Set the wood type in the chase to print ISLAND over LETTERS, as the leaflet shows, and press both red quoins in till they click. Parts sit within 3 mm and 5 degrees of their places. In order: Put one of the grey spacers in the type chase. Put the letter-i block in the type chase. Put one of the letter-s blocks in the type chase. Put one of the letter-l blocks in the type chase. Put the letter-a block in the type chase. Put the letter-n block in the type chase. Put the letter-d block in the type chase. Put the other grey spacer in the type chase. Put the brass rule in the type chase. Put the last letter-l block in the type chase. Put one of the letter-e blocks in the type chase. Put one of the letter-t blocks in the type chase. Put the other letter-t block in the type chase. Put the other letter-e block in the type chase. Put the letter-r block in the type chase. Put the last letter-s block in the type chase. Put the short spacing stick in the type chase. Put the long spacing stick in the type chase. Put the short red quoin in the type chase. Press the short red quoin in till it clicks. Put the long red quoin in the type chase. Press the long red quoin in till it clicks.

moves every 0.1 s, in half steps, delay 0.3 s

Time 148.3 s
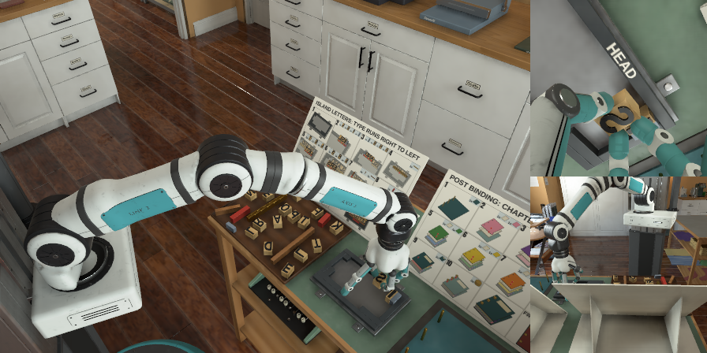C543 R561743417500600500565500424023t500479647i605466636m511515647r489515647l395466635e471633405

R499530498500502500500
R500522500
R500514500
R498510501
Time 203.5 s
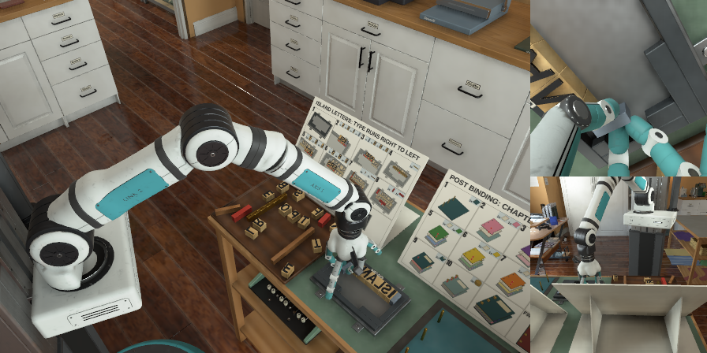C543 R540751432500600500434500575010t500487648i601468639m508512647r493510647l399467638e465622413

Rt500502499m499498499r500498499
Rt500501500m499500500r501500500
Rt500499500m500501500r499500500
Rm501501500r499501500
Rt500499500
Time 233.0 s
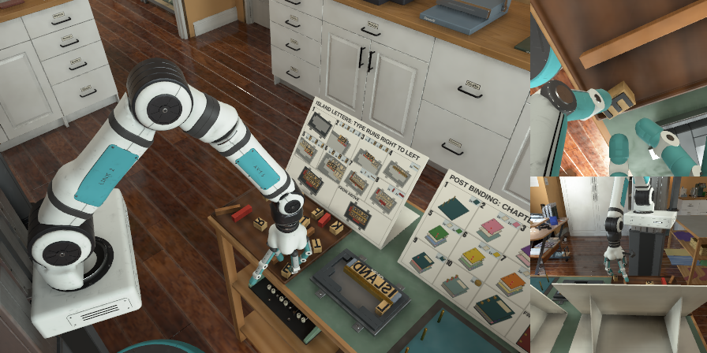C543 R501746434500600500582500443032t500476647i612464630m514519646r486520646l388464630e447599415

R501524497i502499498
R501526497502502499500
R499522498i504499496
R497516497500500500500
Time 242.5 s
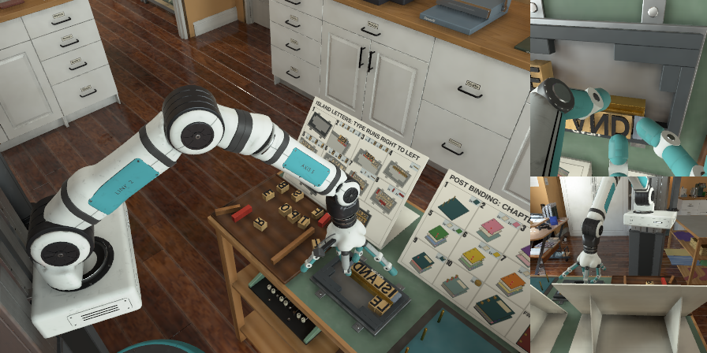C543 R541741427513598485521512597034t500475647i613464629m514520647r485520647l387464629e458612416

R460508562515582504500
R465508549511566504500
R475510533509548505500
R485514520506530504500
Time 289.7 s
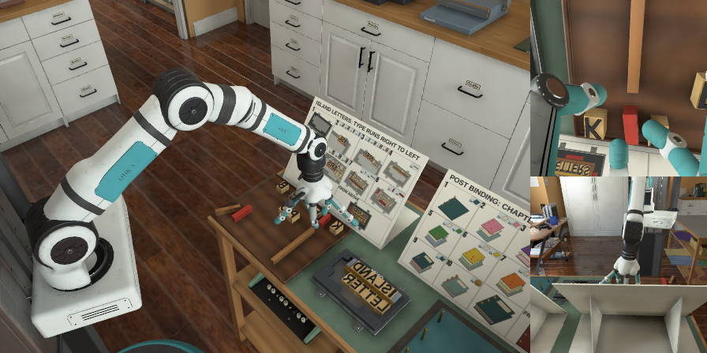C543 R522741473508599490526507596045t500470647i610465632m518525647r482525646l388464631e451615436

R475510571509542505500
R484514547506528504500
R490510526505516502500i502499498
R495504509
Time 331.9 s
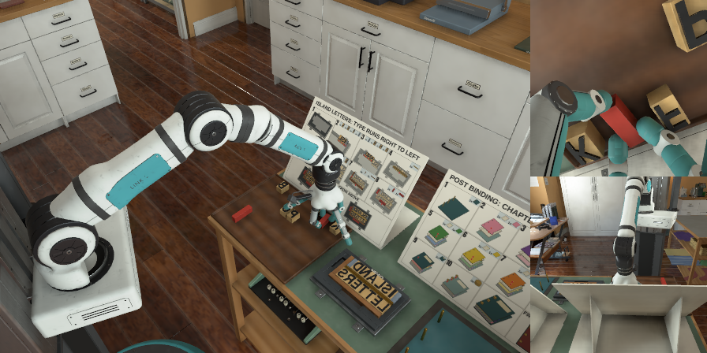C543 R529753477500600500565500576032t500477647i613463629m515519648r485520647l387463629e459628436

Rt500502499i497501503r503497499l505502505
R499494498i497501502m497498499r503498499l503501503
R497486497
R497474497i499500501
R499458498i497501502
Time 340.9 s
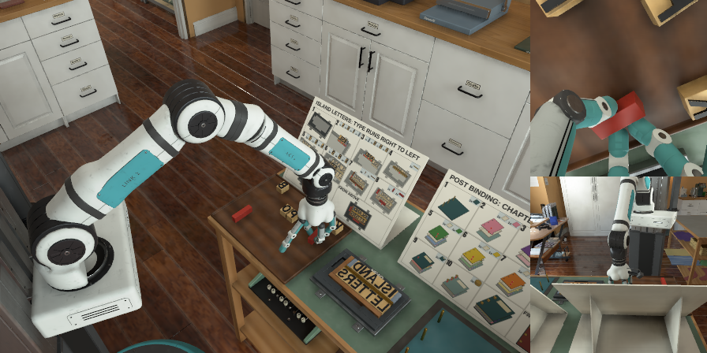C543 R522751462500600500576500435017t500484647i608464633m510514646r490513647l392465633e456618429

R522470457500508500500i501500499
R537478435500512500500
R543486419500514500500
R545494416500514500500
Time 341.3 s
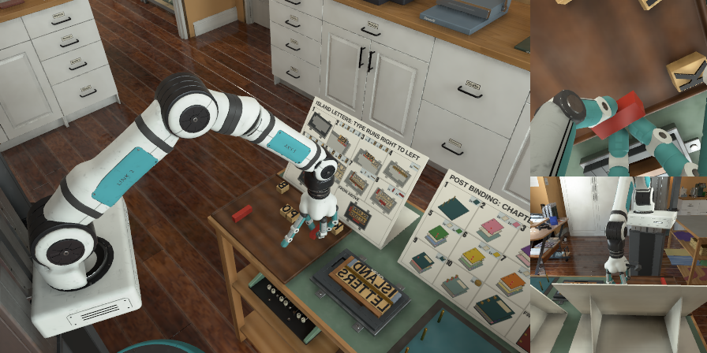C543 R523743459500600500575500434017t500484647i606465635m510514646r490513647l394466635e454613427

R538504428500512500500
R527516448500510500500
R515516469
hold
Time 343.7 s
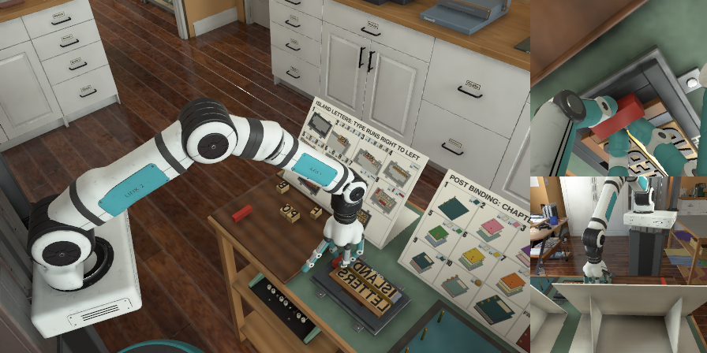C543 R537749438499599489567493426016t500484647i605466636m510513646r490513647l396466637e463623420

hold
hold
hold
Rt500502499i502500499m500499500r500499500l498499498
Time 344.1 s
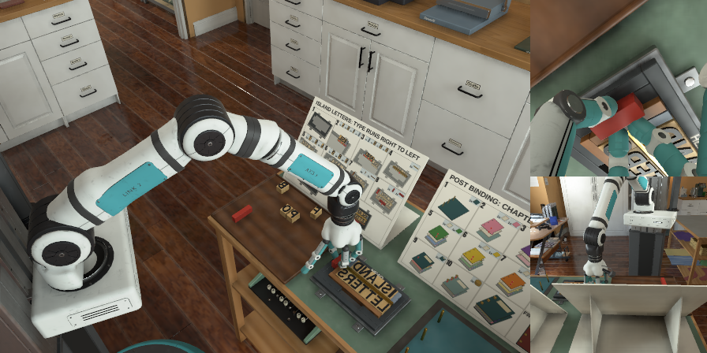C543 R537749438502600492566493426016t500484647i605466636m510513646r490513647l396466637e462620419

Rt500501500i501500500m500500501r500499500l499500500
Rt500499500m500501500r500501500
Rm501501500r500501500
Rt500499500m501502500r499501500l500499500
Rt500499500m502502500r499502500l502500501
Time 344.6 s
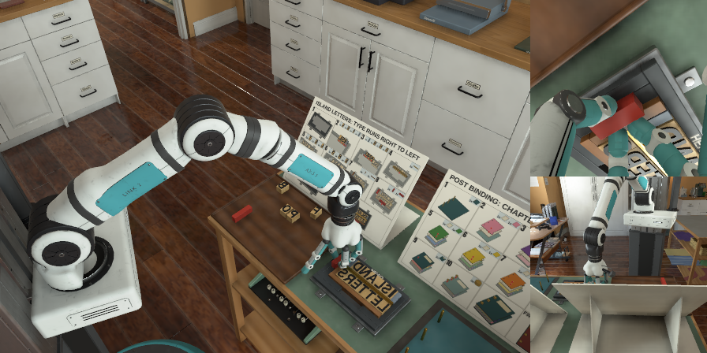C543 R537749438502600492566493426017t500483648i606466636m509513646r490513647l396466637e462620419

Rt500497500m503504501r497503500l501500501
Rm504504501r497504500
Rm504504501r498503500l501501501
Rr500501500l499500500
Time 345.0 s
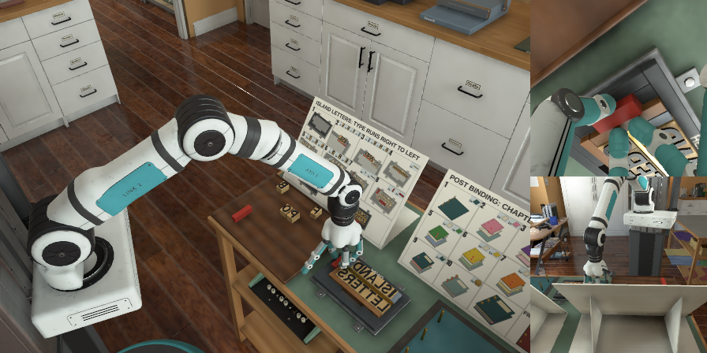C543 R537749438502600492566493426019t500482648i604466637m510514646r490514647l396466637e462620419

R498494496504502500500m503503501
R498486496514502502500
R497484497516502502500i503499498m500500501r500499500l497499498
R491488504t500500499i505498495m498498500l494498495
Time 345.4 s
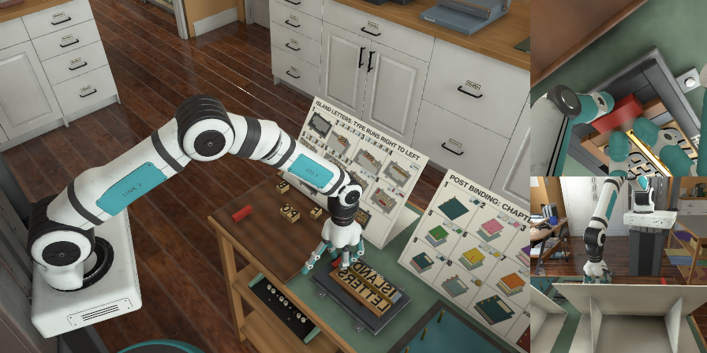C543 R537749438501600492566493425026t500480647i604466637m513517646r488517647l396466637e462620419

R485494511i505498495
R484498514i506498495l494498495
R489504509l496499496
R495506502i503499498l497499497
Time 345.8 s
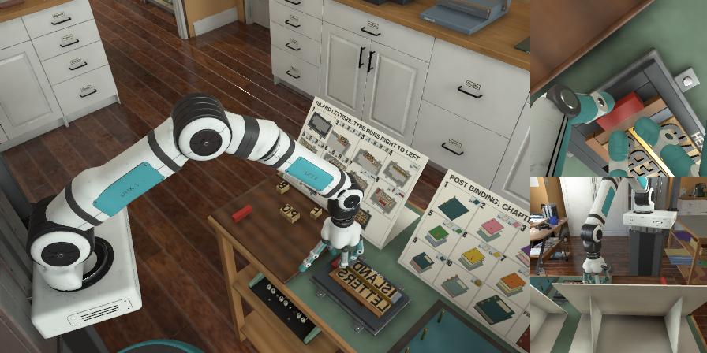C543 R536747438501600500565499424027t500480647i606466635m514518647r488517647l394465635e461617416

R497508499l497499497
R499510498
R499512498i501500499
R497516499501500502500l496499497
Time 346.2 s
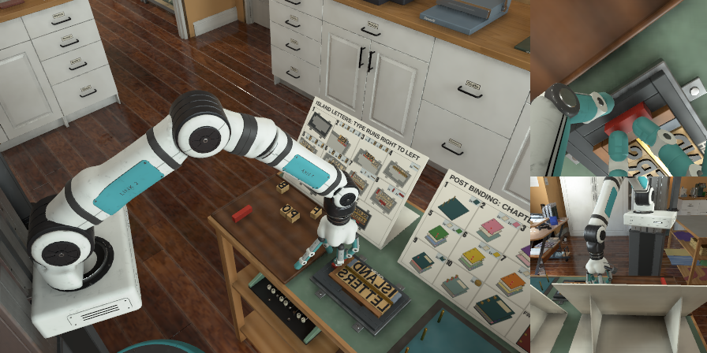C543 R534748440501600500565499424025t500480646i612463630m512517646r488517647l390464632e461617418

R496520500r501502501
R496526500l498500498
R496526500m500502502r501503502
R493526499m501503503r502504503
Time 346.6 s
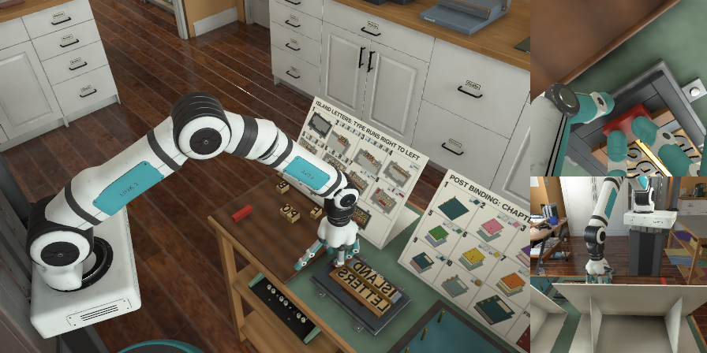C543 R534749440501600499565499424024t500480646i611464631m512515645r487515645l388464630e461618418

Rm501504503
Rm501505504r503506504
Rm501506504
R492520501t500499500m502507504r503508504
R492506501
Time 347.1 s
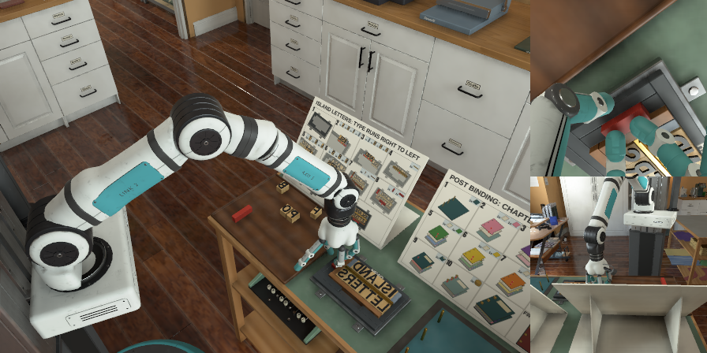C543 R535749440502600499565498424022t500480646i611464631m511514645r487514645l387464629e462618418

R494494501m502507503r502508503
R497482499r502507503
R494474501
R481474506m500498499r499497499
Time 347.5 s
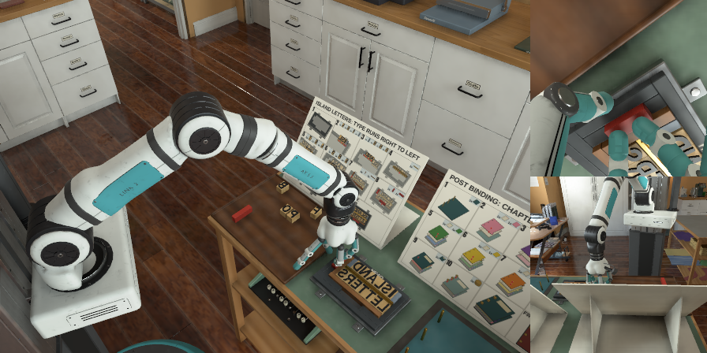C543 R534748441501600499565499424026t500479646i611464631m512517647r488517647l387464629e461618418

R463480521m499496498r498495497
R445484538r498495497
R425488553r499498499
R408492563
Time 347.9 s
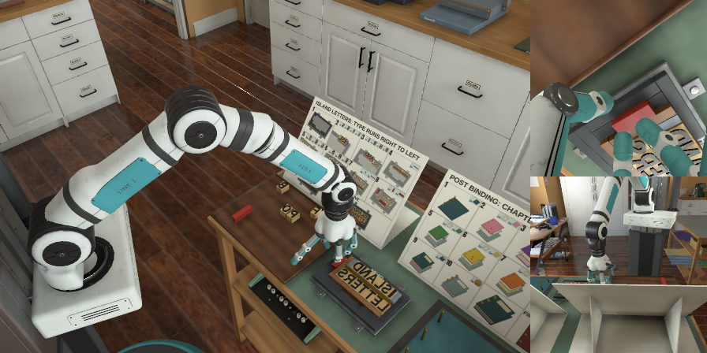C543 R532744442500600500565500424031t500479646i611464631m513521648r489522649l387464629e459614418

R396494571
R393494574
R393498574
R394500572
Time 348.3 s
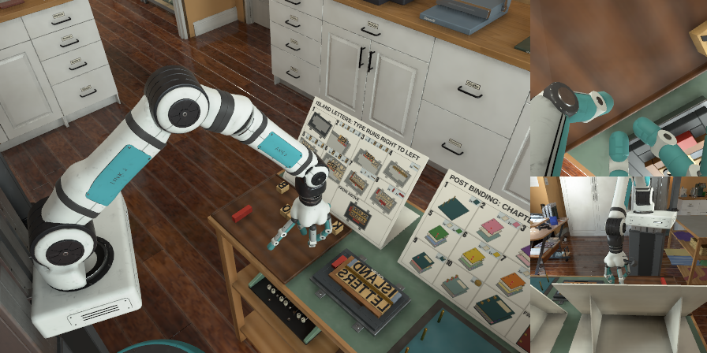C543 R514742455500600500565500424027t500479646i611464631m512517647r488517647l387464629e451607423

R394502572
R394504572
R405506567
R420508556
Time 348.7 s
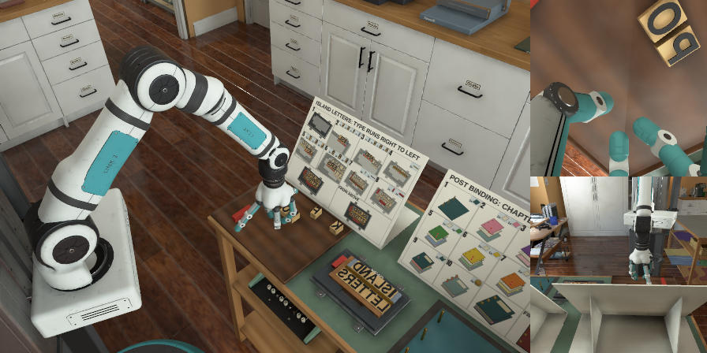C543 R493742470501600500565499424027t500479646i611464631m512517647r488517647l387464629e440601432

R439510540
R459514525
R475512513
hold
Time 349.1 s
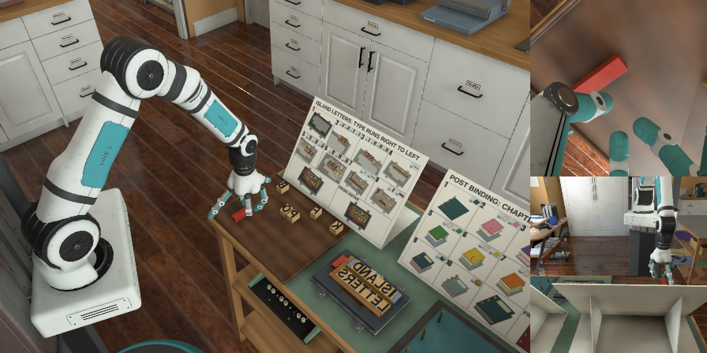C543 R471744486500600499565499424027t500479646i611464631m512517647r488517647l387464629e431599440

R498498501
hold
R499498498
R498504496
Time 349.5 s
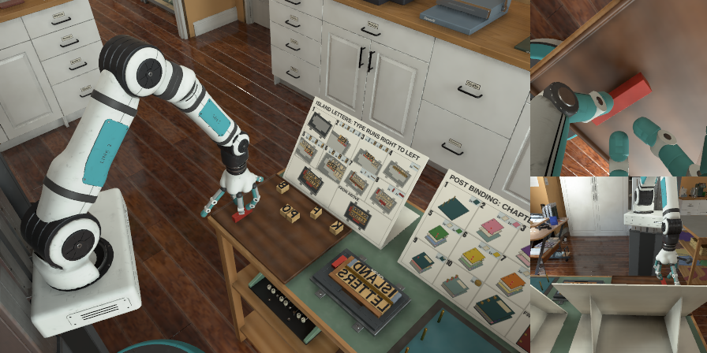C543 R467746489500600500565500424027t500479646i611464631m512517647r488517647l387464629e429600443

R500516496
R500524496
R501526497
R499522498
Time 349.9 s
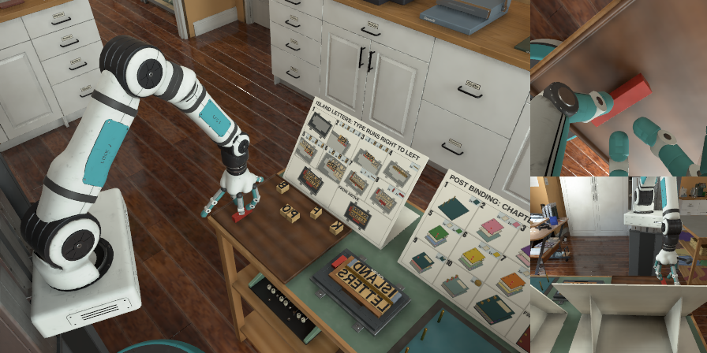C543 R467747489500600500565500424027t500479646i611464631m512517647r488517647l387464629e429600443

R498514496
R498506496
R499502498
hold
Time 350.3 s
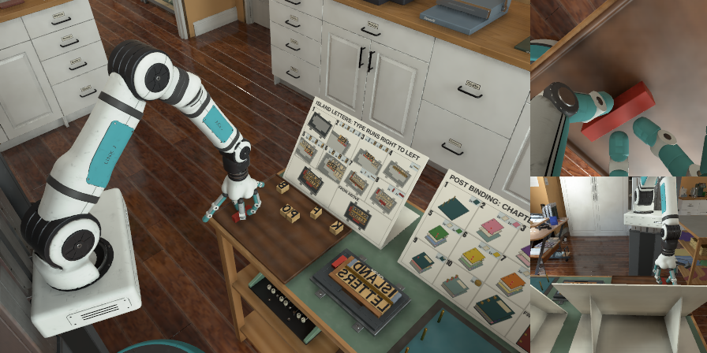C543 R467752488500600500565500424027t500479646i611464631m512517647r488517647l387464629e431604446

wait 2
Rt500503500m498497500r502497500
Rt500505500m497496500r503495500
Rm497496500
Rt500505500m497495500r503495500
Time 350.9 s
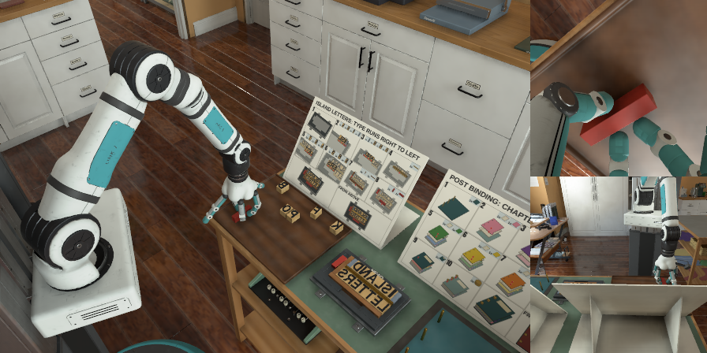C543 R467753488500600500565500424027t500479646i611464631m512517647r488517647l387464629e432605446

Rt500505500m497495500r504495500
Rt500501499m499499499r501498499
Rt500503497i500500499m498497497r502497497l503500503
Ri499500501l505501505
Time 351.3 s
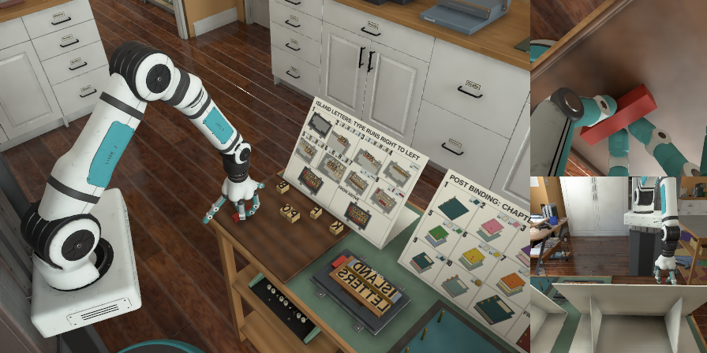C543 R467753488500600500565500424017t500483647i611464631m510513647r490513647l387464629e432605446

R499494498i498500501m499498499l506501505
R498486496t500503499i499500500r501498499l503501502
R498472496i499500500l501501501
R499458498i496501503l503501502
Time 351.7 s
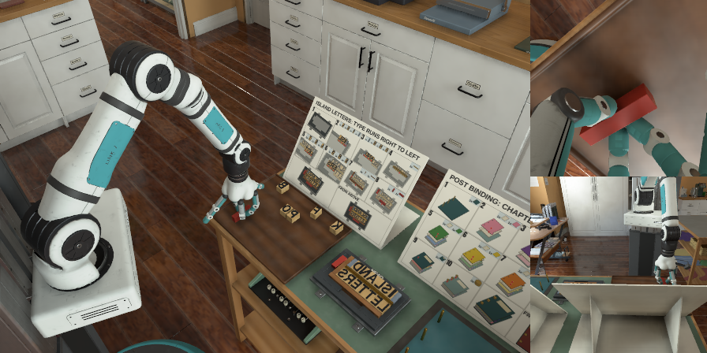C543 R467753488500600500565500424015t500483646i609465633m509512646r491512647l389464631e432605446

R503458492500498500500
R513470481500490500500
R530480465500480500500
R548486446500470500500
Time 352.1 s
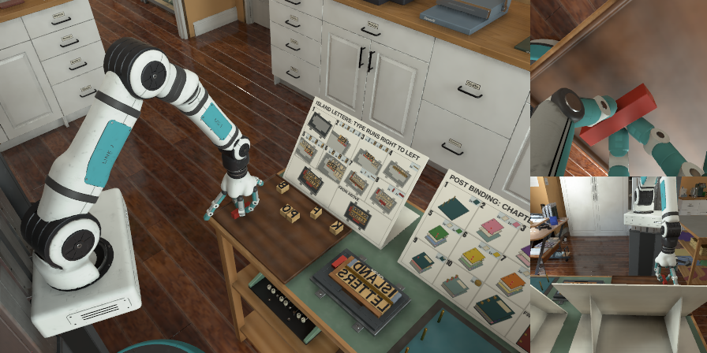C543 R467748488500600500565500424016t500483647i607465634m509513647r491513647l393465634e430601444

R567486426500460500500
R583486408500448500500
R593488395500442500500
R596492391499440498500
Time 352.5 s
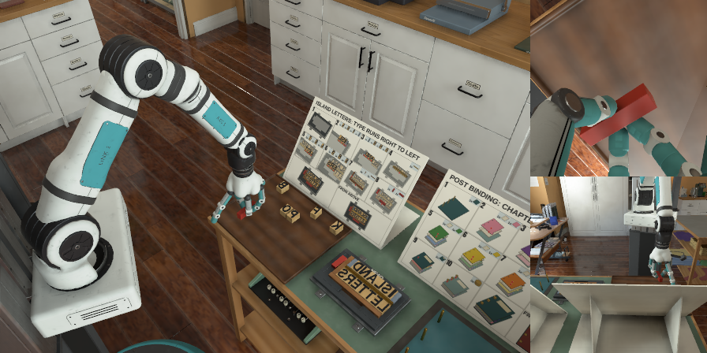C543 R472743483500600500573500432016t500483647i604466636m509513647r491513647l396466636e431598438

R597494393499438498500
R595494394499438498500
R597496393497438499500
R597498393497438499500
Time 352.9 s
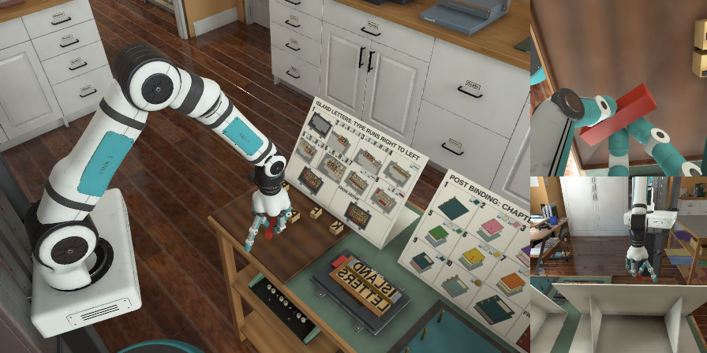C543 R493741460500600501596500471016t500483647i604466636m509513647r491513647l396466636e440598427

R597500393499438498500
R597502393499440498500
R587504402499444498500
R573504419499452498500
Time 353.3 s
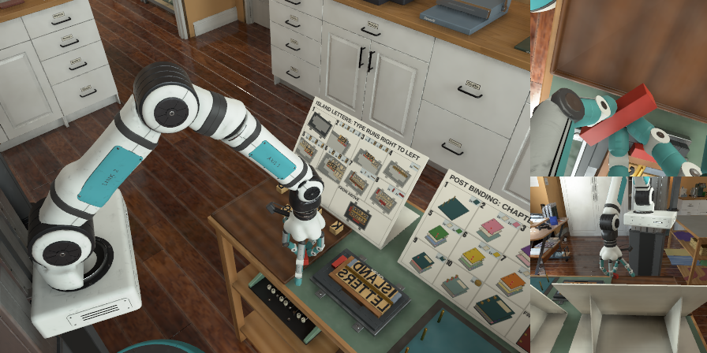C543 R515740437500600500599500517016t500484647i604466636m509513647r491513647l396466636e450602415

R554506439499464498500
R537510459497476499500m500497499r500497499l501500501
R521510478497488499500
R507504492499496498500
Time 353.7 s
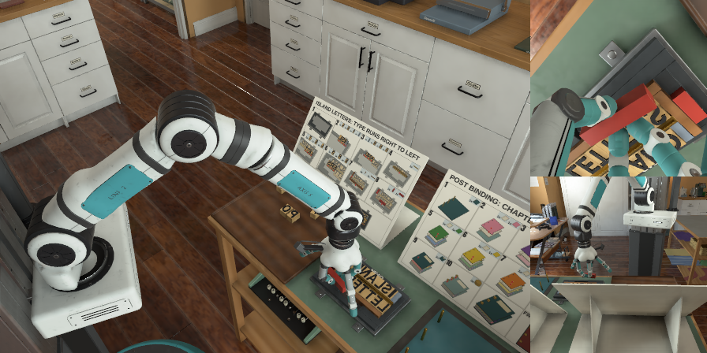C543 R534741416500600501583500556016t500484647i604466636m509513647r491513647l396466636e459610405

hold
R497498499
hold
hold
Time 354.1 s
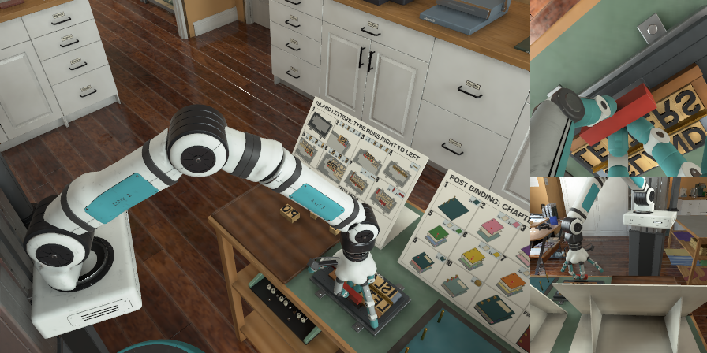C543 R539743410500600500576500565016t500483647i604466636m509512647r490512647l396466637e462614402

hold
R498498501
hold
R498498501
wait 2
R499508498504500505500
R501514497510502508500
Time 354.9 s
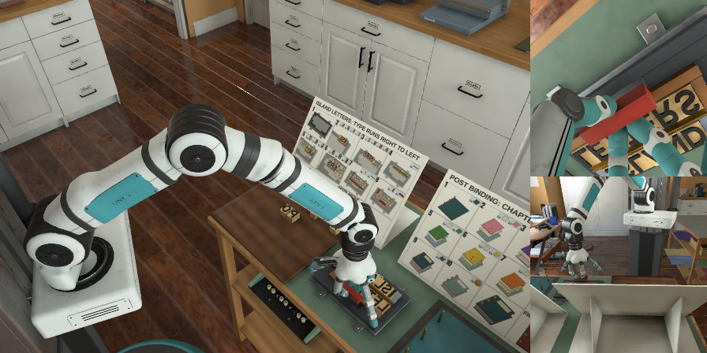C543 R539744410501600500576500565016t500483647i604466636m509512647r491512647l397466637e462614402

R504516494513502509500
R504512494511500510500
R502508499
R501502502503500501500
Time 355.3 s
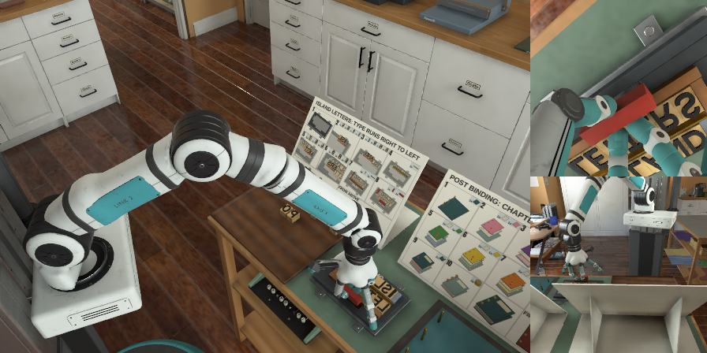C543 R540746410496600505577500564016t500483647i604466636m509512647r490512647l397466637e464617401

R500502500505500496500
R498506496506500493500
R498506495504502494500
R500502496502502495500
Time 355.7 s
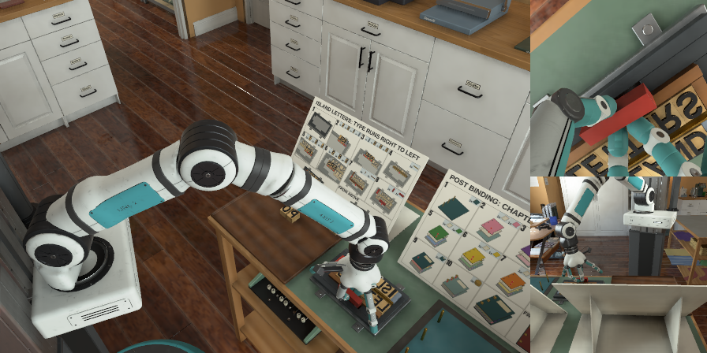C543 R540748410493599509576500564016t500483647i604466636m509512647r490512647l397466637e466620400

R499502498499500494500t500504498m499499499r500498500
R497502499494500492500
R495502502491500491500
R495502502494500492500
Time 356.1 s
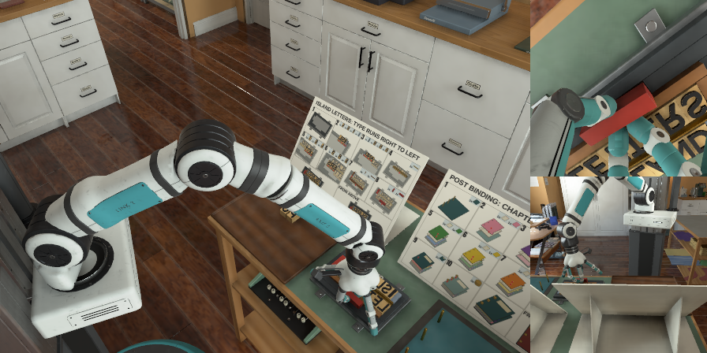C543 R541749409497599512577495564015t500483647i604466636m509512647r491512647l397466637e466619398

hold
hold
hold
Rt500502499r500499500
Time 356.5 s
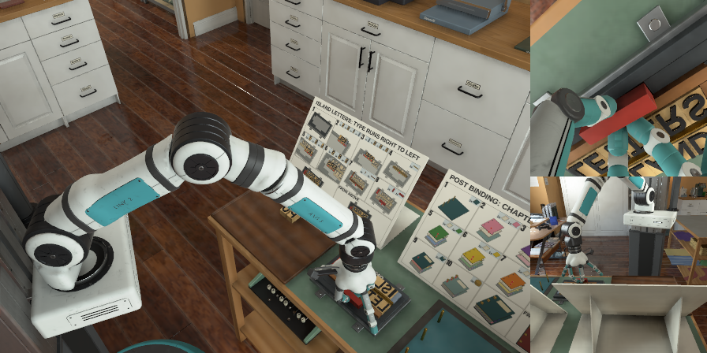C543 R540749410504600507577492564015t500483647i604466636m509512647r491512647l397466637e464617400

Rt500501500m499500500r499500500
Rt500499500m500501500
Rm501501500r499501500
Rt500499499m502501500r499502500
Rt500499499m502502500r498502500
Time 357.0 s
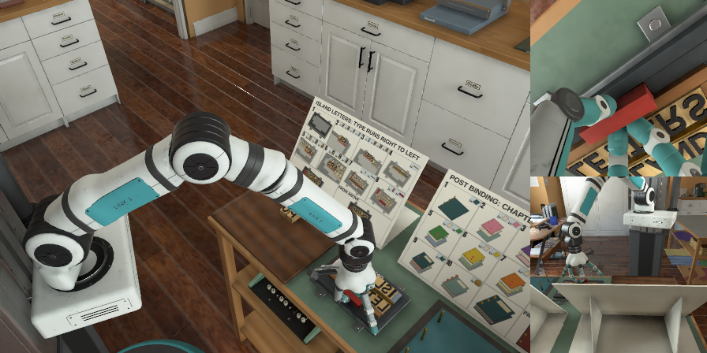C543 R540749410504600507577492564016t500483647i604466636m509513647r491512647l397466637e464616400

Rt500497500m502503500r497504501
Rr496505501
Rt500499500r496505502
Rr497505502
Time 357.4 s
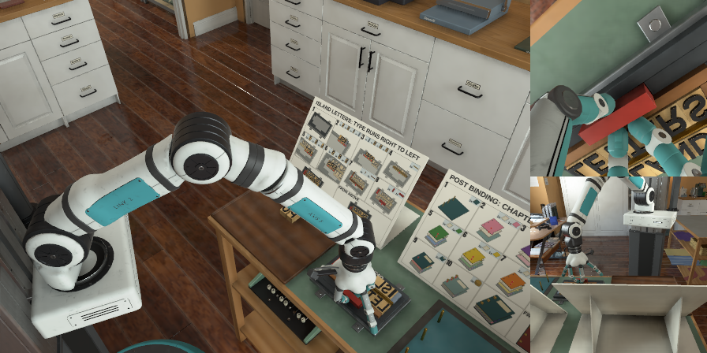C543 R540749410504600507577493564019t500481647i604466636m510514647r490512646l397466637e464617400

R498496501496498502500r497504502
R500488500489498505500r497504502
R497484497487498506500
R490486492i502499498r500501500l497499498
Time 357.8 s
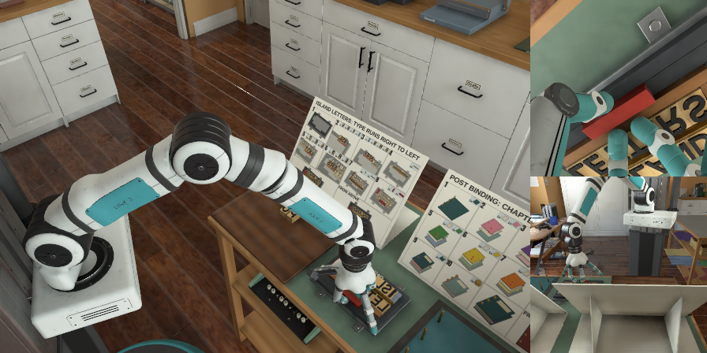C543 R540749410504600507577493564023t500479647i604466636m511516646r489515646l397466637e464617400

R483492488498500501500i506498496r501499499l494498495
R483498486i507498495r502498499l493498494
R486504489i506499495
R493508494l496499497
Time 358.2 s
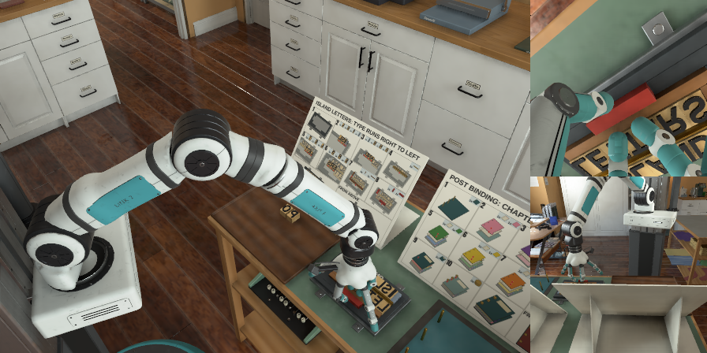C543 R539747409500600500576499565027t500479647i604466636m512516646r486518648l396466636e463616402

R497508499i502500498
R500508500i502499498l499500499
R497512499
R497516499l499500499
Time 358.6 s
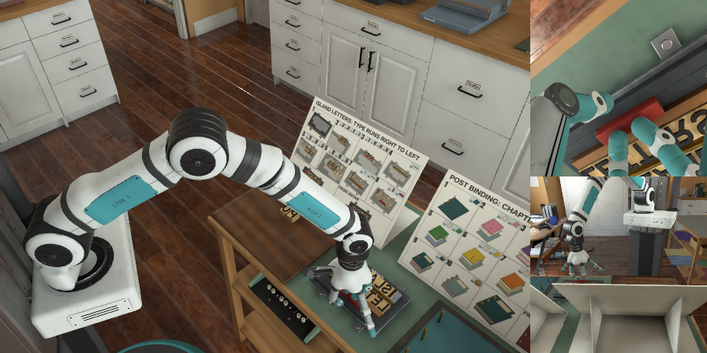C543 R537748407500600500576500565025t500479647i610464632m512516646r488517647l389464631e463615401

R495522498i504499496m500502501r500502501
R495526498m500503502r499503502
R492528497m500505503
Ri502499498m500506503r499506503
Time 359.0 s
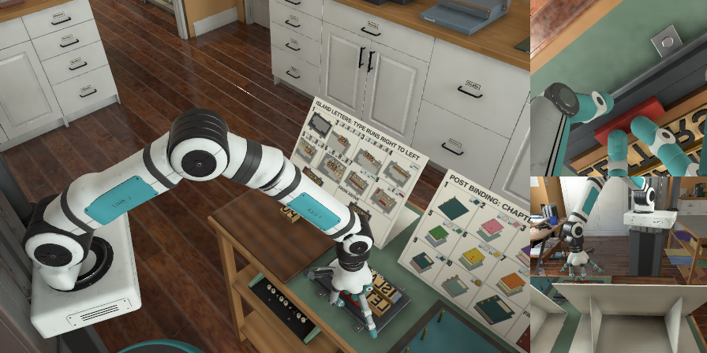C543 R537749407501600500576499565023t500479647i609464632m512514645r488514645l388464630e463616401

Rm500507504r499507504
Rm500508504r499508504
Ri504499496m500509505
R491518495t500496500m503514505r495513505
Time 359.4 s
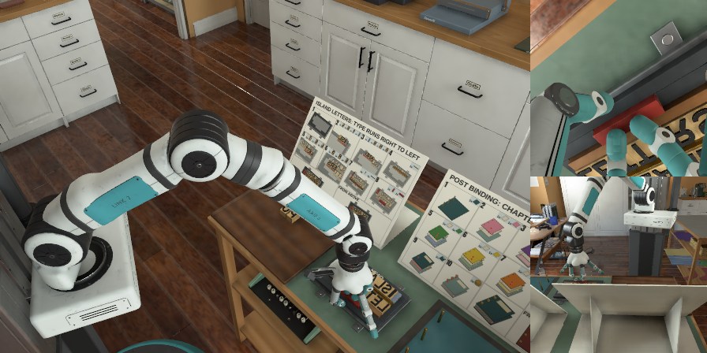C543 R538749407502600501576498565021t500479647i610464632m512513644r489513644l387463629e464616401

R492506497t500493500m505518505r492517505
R495492498t500490500m509522504r489521504
R498480501t500489500m513524503r486524503
R497476499499498503500t500489500m513519500r487519500
R495478498499496503500t500489500m507505498r494505498
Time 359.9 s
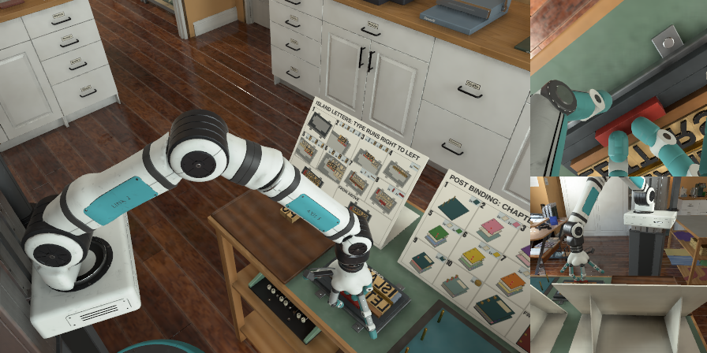C543 R537749407502600501576498565026t500477647i610464632m512515645r488516645l387463629e463616400

R495478498497492503500t500489500m504500498r497500498
R495474498497486503500t500489500m504500499r498500499
R492466497495480504500t500489500m505504500r496504500
R489460494494474507500t500489500m506507500r494507500
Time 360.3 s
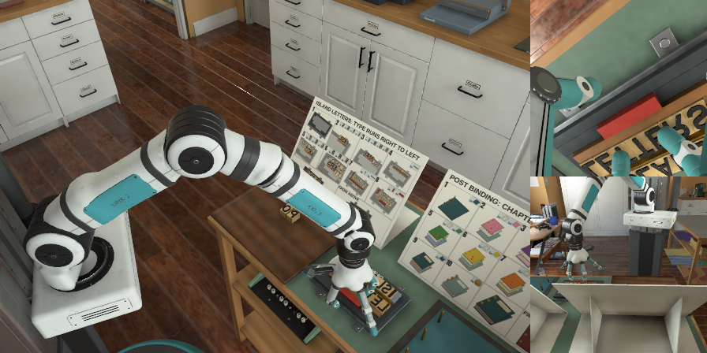C543 R537745407500600500575500566072t500463647i610464632m525540648r474540648l387463629e462613400

R489454494495472509500t500489500m506508500r493509500
R489452494495472509500t500489500m507509500r493509500
R489454494496472511500t500489500m507509500r493509500
R489454494496472511500t500490500m507509500r493509500
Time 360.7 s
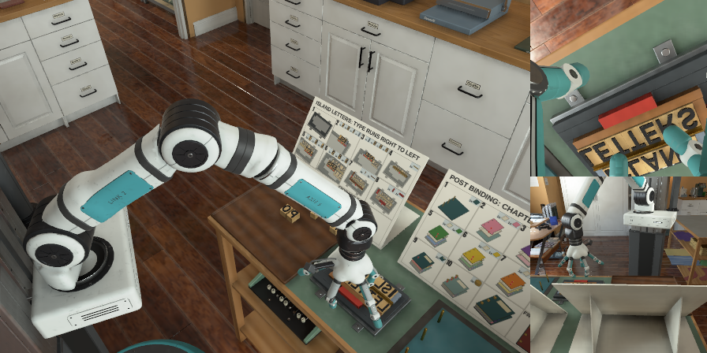C543 R535738406496600496564505577089t500447647i610464632m531542647r470542647l387463629e459610401

R489454494496472511500t500490500m507509500r493509500
R489452496496472511500t500489500m507509500r493509500
R489458496498474510500t500489500m506509500r494509500
R491464495498480510500t500489500m506509500r494509500
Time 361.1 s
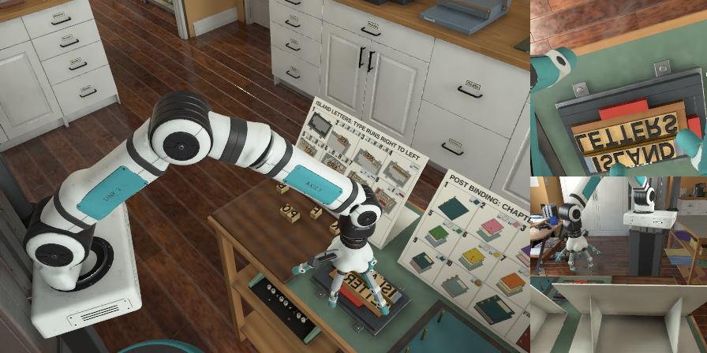C543 R533728405490599492546512588116t500433647i610464631m539553647r461553647l387463629e456606402

R492472497499484507500t500489500m506509500r494509500
R495482498500490504500m506508499r494508499
R495490498499494503500t500495500
hold
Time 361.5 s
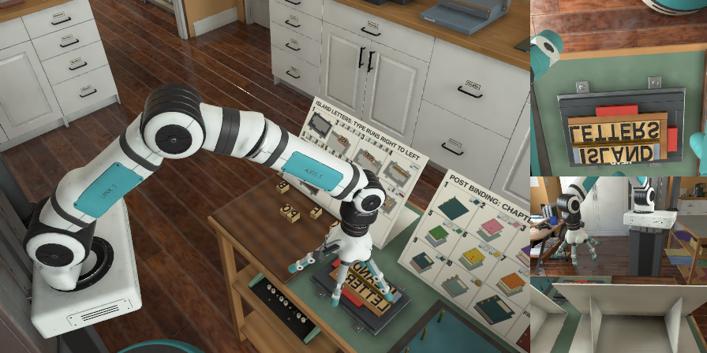C543 R531719404485598487527516595145t500419647i610464631m547565647r453565647l387463629e454603402

hold
hold
hold
hold
